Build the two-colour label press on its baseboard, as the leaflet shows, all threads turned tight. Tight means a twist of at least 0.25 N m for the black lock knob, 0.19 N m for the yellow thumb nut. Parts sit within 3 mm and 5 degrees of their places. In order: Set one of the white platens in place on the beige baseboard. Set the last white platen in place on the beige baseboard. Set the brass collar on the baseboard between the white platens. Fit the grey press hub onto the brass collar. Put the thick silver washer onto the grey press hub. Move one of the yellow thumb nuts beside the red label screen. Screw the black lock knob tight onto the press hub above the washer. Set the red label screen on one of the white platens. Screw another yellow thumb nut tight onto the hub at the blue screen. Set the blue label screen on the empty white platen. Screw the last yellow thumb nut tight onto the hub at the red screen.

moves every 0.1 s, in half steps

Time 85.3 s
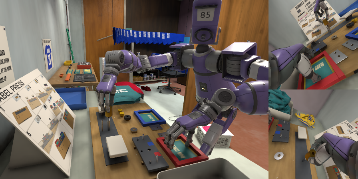C517 R475564398500600500471500404023t516527624i524566625m506565625r489543555e513529486 L543584369475597493592526529075t515497625i521408625m504408625r487407622e651529369

L489464498
L474462491496500501500t500501500e480490494
L456470487493498504500e463496492
L435478483487498505500t500499500e441504490
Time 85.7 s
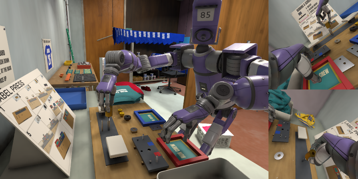C517 R475564398500600500471500404023t516527624i524566625m506565625r489543555e513529486 L538577368474596490591528529077t515500624i521408625m504408625r487407622e647528368

L420486480483498508500t500499500
L429492483485498507500
L450496488489498504500
L474498493
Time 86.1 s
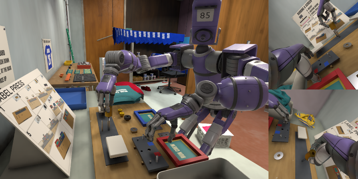C517 R475564398500600500471500404023t516527624i524566625m506565625r489543555e513529486 L523575364470593480590534527076t515499624i521408625m504408625r487407622e634530367

hold
hold
hold
R498504502 L489506498506500490500t500501500i500499500m500499500r500499500
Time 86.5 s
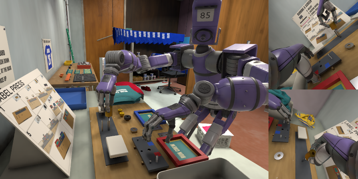C517 R475564398500600500471500404023t516527624i524566625m506565625r489543555e513529486 L522575363471593480590534527076t515499624i521408625m504408625r487407622e633531367

R498506502498502500500 L479514496514500479500
R498510502 L471520498518500471500
R498510500 L471522498520500471500
R500508500 L475524497519500473500
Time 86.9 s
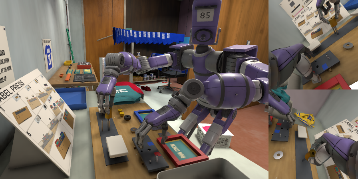C517 R475566398500600499470499405023t516527624i524566625m506565625r489543555e513531487 L517579363487599491594515530078t515500624i521407625m504407625r487406622e621528367

R502506500 L477528497517500476500t500496500i500503500m500503500r500503500
R500504502 L485530499511500485500t500494500i500505500m500505500r500505500e461498508
L494532501i500505500m500505500
L500520500t500495500i500505500m500505500r500505500
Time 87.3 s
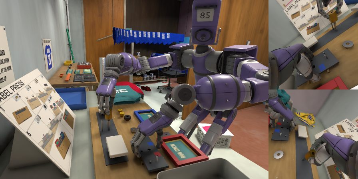C517 R475567398500600499470499405023t516527624i524566625m506565625r489543555e513531488 L515586363499600500595501530068t515494624i521412625m504412625r487411622e613528369

L500508500500500500500t500495500i500505500m500505500r500505500
Lt500499500i500505500m500505500r500505500
Lt500495500i500502500m500501500r500505500
Lt500486500i500506500m500502500r500501500
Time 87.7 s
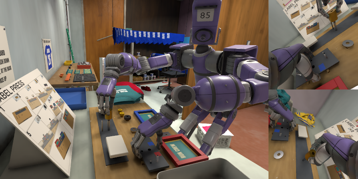C517 R475567398500600499470499405023t516527624i524566625m506565625r489543555e513531488 L514586363499600500595501530065t515495624i521414625m504414625r487415622e613529369

Lt501476499i500509500m500504500r500502500
Lt501475498i500511500m500505499
Li500513499m500507499
hold
hold
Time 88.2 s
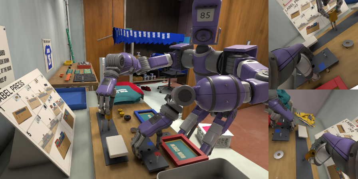C517 R475567398500600499470499405023t516527624i524566625m506565625r489543555e513531488 L515586363499600500595501530063t516492625i521414625m504414625r487414622e613529369

R500516500 Lt500477497
R500534500e500512502
R500546500e503518503
R500544500e502518502
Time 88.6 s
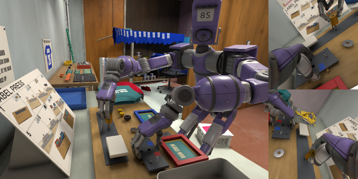C517 R475573398500600499470499405023t516527624i524566625m506565625r489543555e513534488 L515586363499600500595501530063t516492625i521414625m504414625r487414622e613529369

R500542500
R500538500
R500528500
R502518500t502514496i499492498m500494498
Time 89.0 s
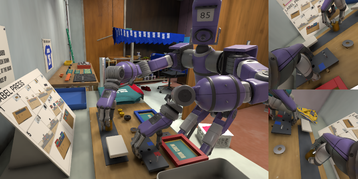C517 R475581398500600499470499405023t516527624i524566625m506565625r489543555e514537488 L515586363499600500595501530063t516492624i521414625m504414625r487414622e613529369

Rt501505499i500497499m500498499
Rt500499500i500501500m500501500
Rt500499500m500501500
Rt500499500i500502500m500502500
Rt500498500i500503500m500502500
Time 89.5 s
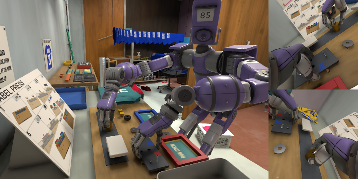C517 R475582398500600499470499405028t516525624i524568625m506567625r489543555e514538488 L515586363499600500595501530063t516492624i521414625m504414625r487414622e613529369

Rt500495500i500506500m500507500r500499502 L500496500
Rt500493500i500506500m500508500r500499505 L500478500
R500496500t500495500i500505500r501498508 L500452500
R500476502r501498507 L495430503
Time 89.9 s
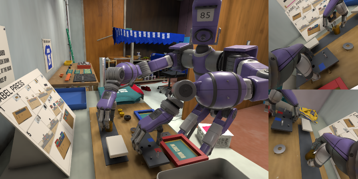C517 R475581398500600499470499405041t515519624i524574625m506575625r490541561e514538488 L515580363499600500595501531063t516492624i521414625m504414625r487414622e613527369

R498452502r500499505 L488420511
R497430507r500500503 L466434530
R494426520498502502500t500498500i500502500m500502500r500500502 L445456549e440478517
R486440550495504507500 L428476563e426482526
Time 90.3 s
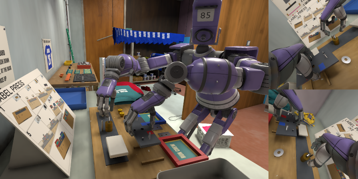C517 R474567401498600498469498405043t515518624i524576625m506576625r490540566e512533490 L506569371499600500595501530063t515492624i521414625m504414625r487414622e607522371

R479466580492506512500 L424488566t499477497m501507499r501503500e423490533
R476486595490508512500 L425494568e423498539
R474496598489508515500 L425492568e422496546
R474500598489508515500 L424492566e423494551
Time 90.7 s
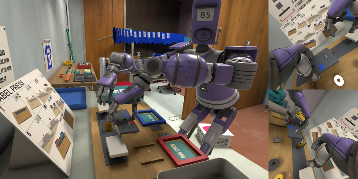C517 R468564421487599491464487407045t515517624i524577625m506577625r490540566e505537513 L490567385500600500595500530063t514492624i521414625m504414625r488414622e590521379

R473500602491508514500 L424494566e424496557
R475500602491508514500 L428494563e428496563
R475500600489508515500 L435496557e436498563
R474500596491508514500 L457508538e458504544
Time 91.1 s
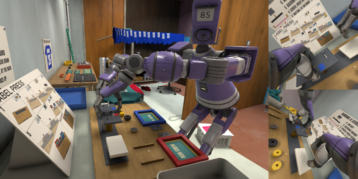C517 R462564442476596485461476411045t515517624i524577625m506577625r490540566e506540537 L475567398500600500595500530063t514492624i521414625m504414625r488414622e574520392

R476502587492506512500 L481522516
R482500569494506510500 L495518503
R488500550495504507500 Lt501477497
R493500526
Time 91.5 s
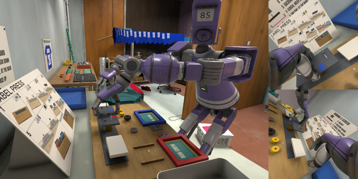C517 R458564455469593482459469414045t515517624i524577625m506577625r490540566e510541552 L474570399499600500595501530063t514492624i521414625m504414625r488414622e572522395

hold
R500500500500500500500
hold
hold
L500498502498500498500t502477497
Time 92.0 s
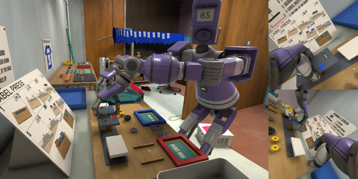C517 R458564456468593481460469414045t515517624i524577625m506577625r490540566e510540554 L474570399499600500595501530063t515492624i521414625m504414625r488414622e572522395

L498500500495498497500
L498504500
L500508502
L500510502
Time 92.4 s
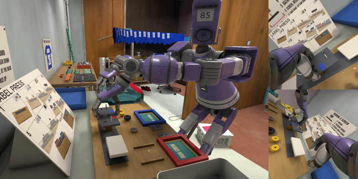C517 R458564456468593481460469414045t515517624i524577625m506577625r490540566e510540553 L474572399501600498595500531063t516492624i521414625m504414625r488414622e571522396

L500508500
L500504500
hold
hold
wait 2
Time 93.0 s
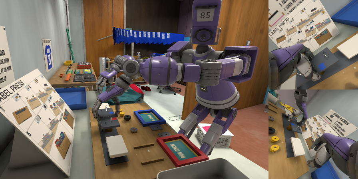C517 R458564456468593481460469414045t515517624i524577625m506577625r490540566e510540553 L474573399501600498595500531063t516492624i521414625m504414625r488414622e571523396

L500514500
L500528500
L500530502
L500518500t500483499i499510500m500505500r500502500
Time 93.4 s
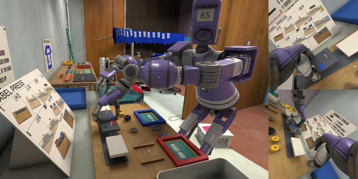C517 R458564456468593481460469414045t515517624i524577625m506577625r490540566e510540553 L474578399501600498595500531063t516492624i521414625m504414625r488414622e571525396

Lt500494500i500503500m500502500r500501500
Lt500501500i500499500m500499500r500499500
Lt500501500i500499500m500499500r500498500
Lt500501500i500498500m500498500r500497500
Lt500502500i500498500m500497500r500497500
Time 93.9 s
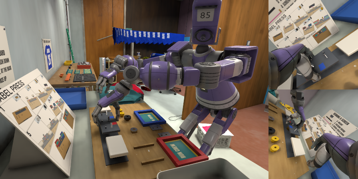C517 R458564456468593481460469414045t515517624i524577625m506577625r490540566e510540553 L474578399500600498595500531068t516494624i521412625m504412626r488412622e571526396

Lt500506500i500495500m500494500r500494500
Lt500508500i500494500m500493500r500494500
L500496500t499505500m500496500
L500478500
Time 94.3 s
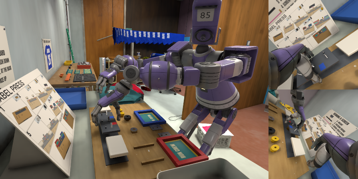C517 R458564456468593481460469414045t515517624i524577625m506577625r490540566e510540553 L474578399501600498595500531081t515501624i521406625m504406626r488405622e571526396

L504458501
L520448500499500504500
L543454499496500511500e549474444
L569480495494500518500e578488424
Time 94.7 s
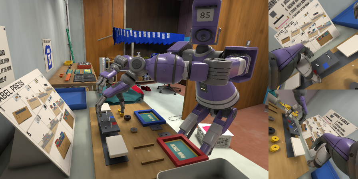C517 R458564456468593481460469414045t515517624i524577625m506577625r490540566e510540553 L480568399495600496595507531081t515501624i521406625m504406626r488405622e576521390

L589512495493500522500e595510420
L597526495493502524500e601528429
L598528497495502524500e604532441
L596528498495502524500e599534454
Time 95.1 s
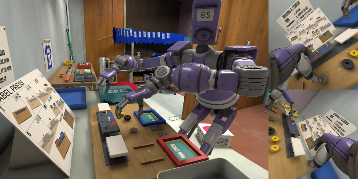C517 R458564456468593481460469414045t515517624i524577625m506577625r490540566e510540553 L499573397477597490592525530081t515501624i521406625m504406626r488405622e597525375

L586526500494502522500e591532466
L566520500495502515500
L547516500496500511500
L522506499
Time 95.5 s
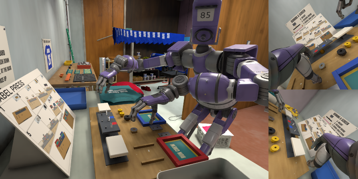C517 R458564456468593481460469414045t515517624i524577625m506577625r490540566e510540553 L511576397466593487589536528081t515501624i521406625m504406626r488405622e613531370

hold
L500500500
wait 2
Lt500501500i499498500m500506499r500501500
Lt500504500i497494500m500524492r500518497
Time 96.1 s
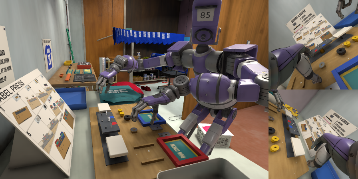C517 R458564456468593481460469414045t515517624i524577625m506577625r490540566e510540553 L512576397466593487589536528080t515501624i521405625m504407625r488405622e614531369

Lt500508499i495491499m501544472r501543482
Lt500509499i495491499m502542457r502550458
Lt500507499m503524461r502534452
Lm502508476r501513466
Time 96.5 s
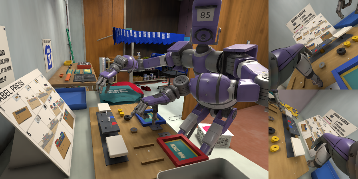C517 R458564456468593481460469414045t515517624i524577625m506577625r490540566e510540553 L512576397466593487589536528072t515511623i516395624m506454585r489458584e614531369

Lm500502493r501503486
Lm500501496r500501493
L498502500t500498501i500503501
L494506499503500493500t500492501i500508501r500499497
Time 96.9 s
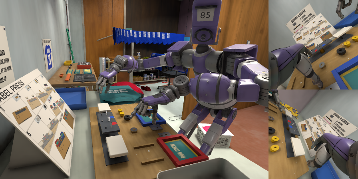C517 R458564456468593481460469414045t515517624i524577625m506577625r490540566e510540553 L512576397466593487589536528071t515512623i515396624m506456575r490460567e614531369

L487510499505500487500t500488501i500512501
L484512499505500485500t500486501i500510500
L482512500507500484500
L482512500507500484500i500507491
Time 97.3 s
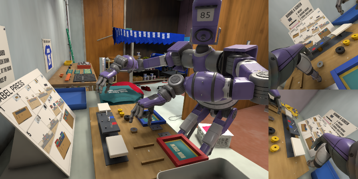C517 R458564456468593482460469414045t515517624i524577625m506577625r490540566e510540553 L509579397476597491592526530049t515496626i515410626m506456575r490460566e609530371

L482512500505502485500t500500497i500511483
L484512501505502485500t500496493i500511483
L484510499505500485500t501491486i501507489e470486511
L484512499507500484500t501489484e472484510
